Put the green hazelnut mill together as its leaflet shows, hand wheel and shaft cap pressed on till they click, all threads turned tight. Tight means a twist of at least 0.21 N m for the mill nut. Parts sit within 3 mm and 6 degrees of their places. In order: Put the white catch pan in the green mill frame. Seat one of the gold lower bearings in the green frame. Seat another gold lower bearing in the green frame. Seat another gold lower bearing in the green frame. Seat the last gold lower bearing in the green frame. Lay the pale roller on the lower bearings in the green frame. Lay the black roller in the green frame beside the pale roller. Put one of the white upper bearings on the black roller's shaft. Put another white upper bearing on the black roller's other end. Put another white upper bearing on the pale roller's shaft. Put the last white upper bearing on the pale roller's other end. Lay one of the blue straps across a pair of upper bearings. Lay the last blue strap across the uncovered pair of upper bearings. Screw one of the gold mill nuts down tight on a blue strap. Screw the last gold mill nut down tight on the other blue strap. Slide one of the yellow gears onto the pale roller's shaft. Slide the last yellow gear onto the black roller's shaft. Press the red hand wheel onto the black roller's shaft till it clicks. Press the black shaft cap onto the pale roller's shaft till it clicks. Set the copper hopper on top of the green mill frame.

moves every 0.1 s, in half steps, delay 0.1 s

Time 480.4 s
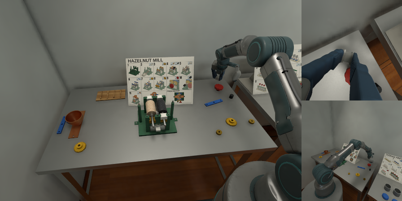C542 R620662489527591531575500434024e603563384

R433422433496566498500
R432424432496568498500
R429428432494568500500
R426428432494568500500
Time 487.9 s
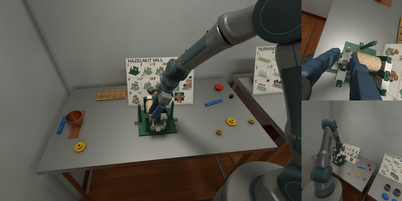C542 R499640389460592498491498600034e567518334

R585466545508494491500
R596476551508494491500
R600488553509494489500
R600496553509494489500
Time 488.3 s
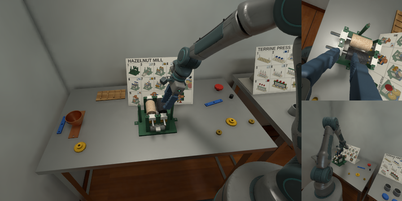C542 R517634399465594501487494599034e575514333

R599510552511494491500
R599522552511494491500
R599532552509494489500
R596538551509494489500
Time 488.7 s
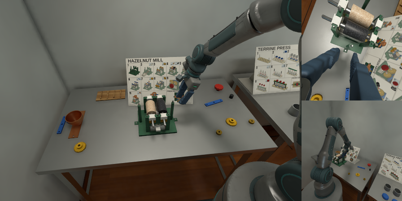C542 R539638412472596507481488597034e582515339

R595542550509494489500
R593542548509494489500
R593542548509496489500
R595542550509496489500
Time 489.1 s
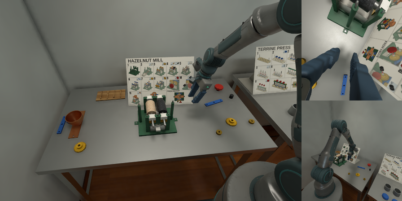C542 R559647423478597511476483596034e588519347

R595542550509494489500
R593542551509494489500
R593544548509494489500
R592542550511496491500
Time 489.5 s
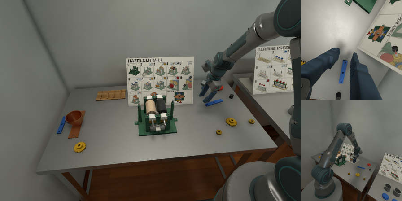C542 R576655432483597515471480594034e592524354

R589540547511496491500
R585536545509494489500
R569530536508496491500
R547522526506498495500
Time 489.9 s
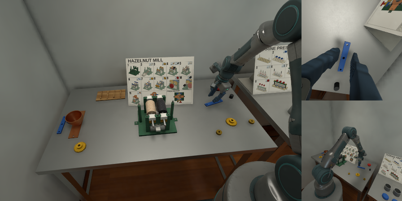C542 R594664442489597521466477591034e600531362

R523510511
R508502503
R502498499502500499500
hold
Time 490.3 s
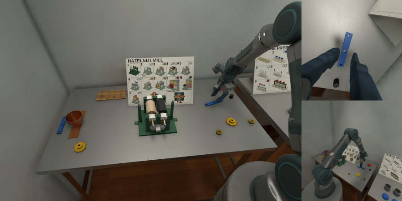C542 R599666445490597522465475590034e603534365

hold
hold
R499496498
hold
R496496498
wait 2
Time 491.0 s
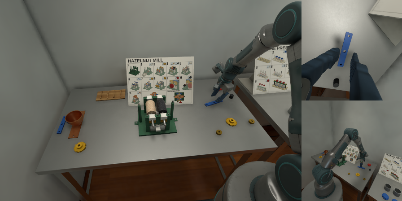C542 R598666445490597523465475590034e602534365

hold
R502524499502500499493
R503548497
R503558495502500499500
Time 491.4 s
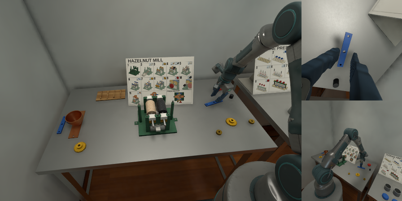C542 R598667445490597523465475590034e602535366

R502544496
R502524496
hold
hold
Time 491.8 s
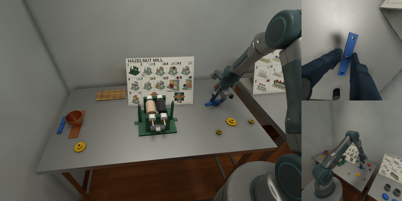C542 R599677445491597523465475590026e602540370

R499504498501500502496
hold
hold
R498500501
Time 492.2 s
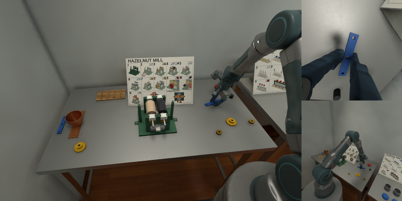C542 R599677444491597524465475590022e603540370

hold
hold
R500500500503500500490
hold
hold
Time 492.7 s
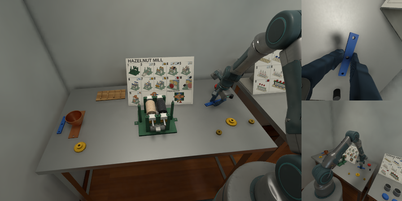C542 R599677444491597524465474590022e603540370

R498500501500500500500
hold
hold
hold
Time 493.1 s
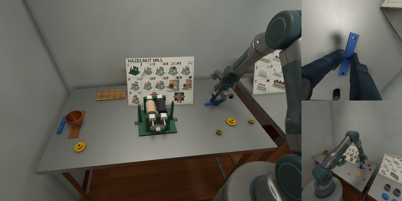C542 R599677445491597524465474590021e602540370

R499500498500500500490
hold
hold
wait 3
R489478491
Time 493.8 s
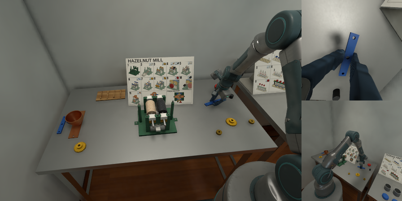C542 R599677445491597524465474590020e602540370

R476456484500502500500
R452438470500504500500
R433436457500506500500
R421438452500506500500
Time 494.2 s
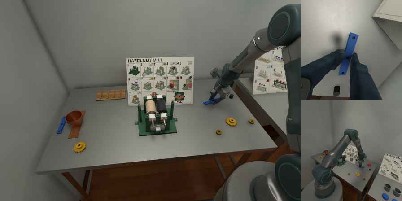C542 R594670442491597524466474591021e600534366

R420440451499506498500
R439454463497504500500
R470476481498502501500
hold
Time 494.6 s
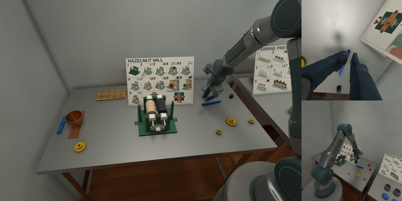C542 R578658432493597525470474592011e591524354

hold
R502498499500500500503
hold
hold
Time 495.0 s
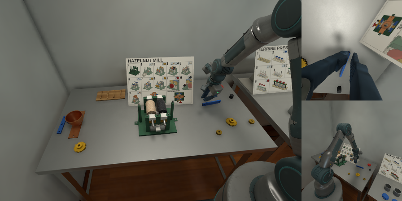C542 R578658432493597524471475592011e591524354

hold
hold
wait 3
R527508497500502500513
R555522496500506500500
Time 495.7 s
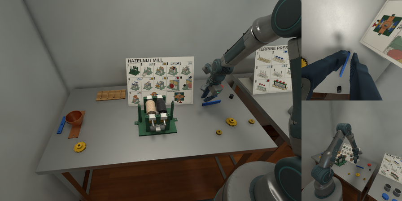C542 R578658432493597524470475592014e591524354

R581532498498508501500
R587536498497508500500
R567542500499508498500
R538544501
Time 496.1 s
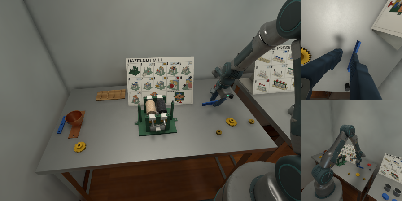C542 R594666432494597523476476594027e598527358

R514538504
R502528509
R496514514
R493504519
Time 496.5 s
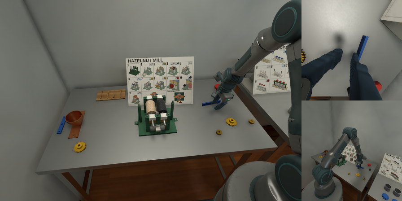C542 R597673434494597524477476594027e600532364

R493496519
R493490522
R493476525
R491462529
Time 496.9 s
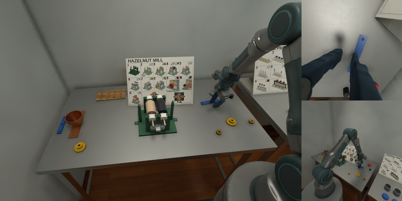C542 R596673439495597524477476594027e600534366

R491460535
R491470538
R494484524
R498494507
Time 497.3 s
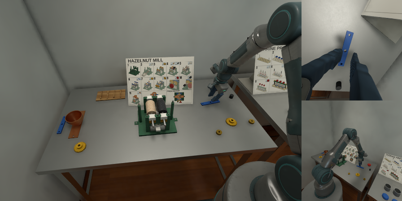C542 R594666446495597523477476594027e598534365

hold
hold
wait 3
R500500500
hold
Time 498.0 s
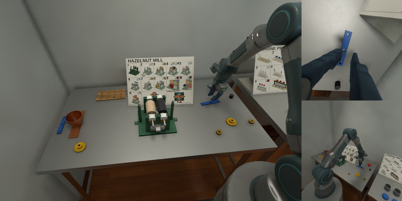C542 R594666447495597524477476594027e598534366

R500498497
R500496497
R500500497
R500524494501500502500
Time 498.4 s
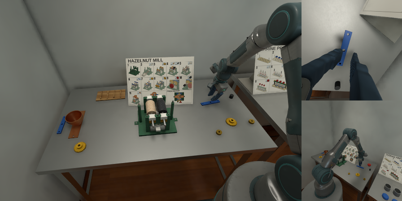C542 R594666447495597524477476594027e598535366

R501548492
R502556490
R501546492501500502500
R500526494
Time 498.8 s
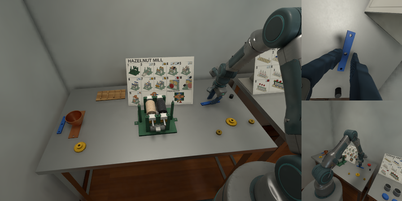C542 R594674446494597524477475594027e599539369

hold
hold
R499508498500500500497
hold
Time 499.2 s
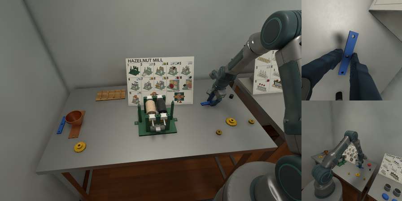C542 R594677445494597524477475594026e599540371

hold
hold
hold
hold
R497504503504500502490
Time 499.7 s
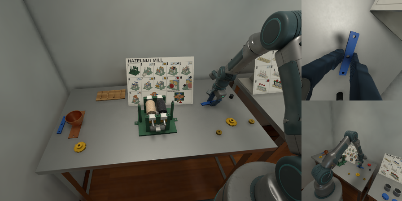C542 R594677445494597523477476594023e599540371

hold
hold
hold
hold
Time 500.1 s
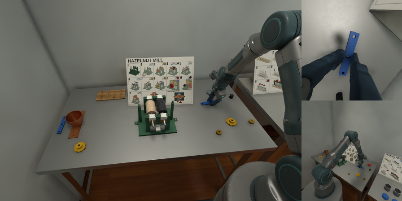C542 R594677445494597524477475594021e599540371

R499504498500500500490
hold
hold
R499492498
R497480500
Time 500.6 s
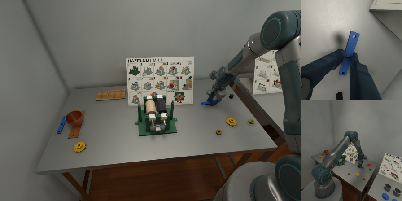C542 R594677445494597524477475594021e599540370

R493460495
R484446488
R459438472500502500500
R437440459500504500500
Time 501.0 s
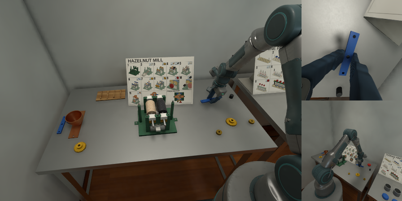C542 R592670444494597524478475594021e598536367

R424438453
R421438450499502498500
R421438450499504498500
R423438448
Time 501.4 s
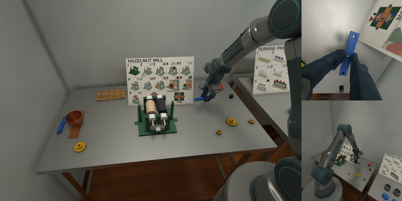C542 R576657434495597525480475595021e591526356

R424438450498502501500
R424438450498504501500
R422438451
R422438451500504500500
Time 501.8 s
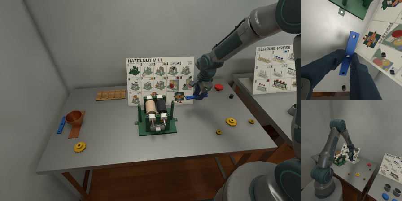C542 R558643422496597525483475595021e583516340

R423442448
R418448447498502501500
R417460445498504501500
R414472445
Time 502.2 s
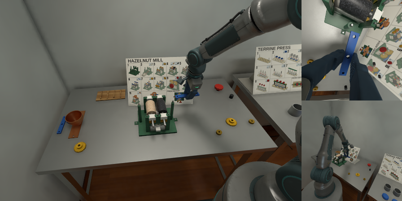C542 R543634413496597525485475596021e580512332

R412488442498504501500
R409496442498504501500
R410502440500504500500
R410502440500504500500
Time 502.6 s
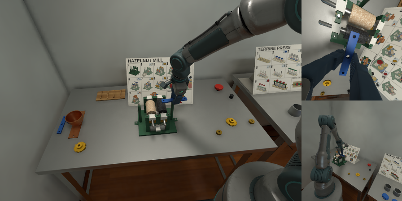C542 R522632400498597525488475596021e571512325

R416504444
R424508450498502501500
R450518467498502501500
R477524483
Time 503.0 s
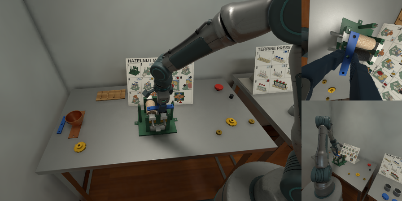C542 R507635390499597525490475596021e563514323

R495518494
hold
R503496497
hold
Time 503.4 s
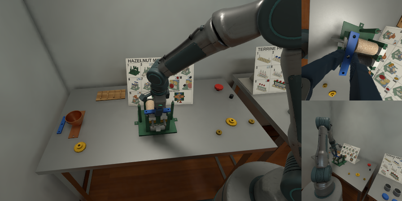C542 R506638389498597525490475596021e562515324

hold
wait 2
R504496499
hold
hold
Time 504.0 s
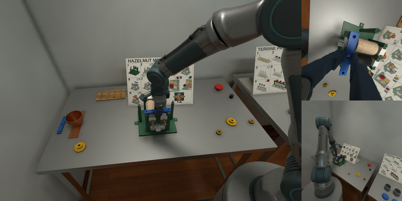C542 R506638389498597525490475596021e562515324

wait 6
R503500497500500503500
R505504496500500506500
R506506498
R503506497
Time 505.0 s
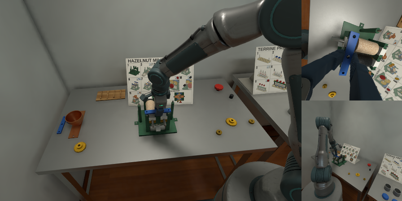C542 R506638389497597524490475596021e562515324

R502508499
R502508499
R502504499
hold
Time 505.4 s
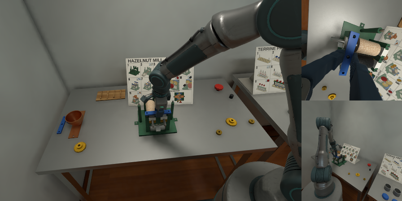C542 R506641389496597524491475596021e562515325

hold
R503502497
R503508497
R503512497
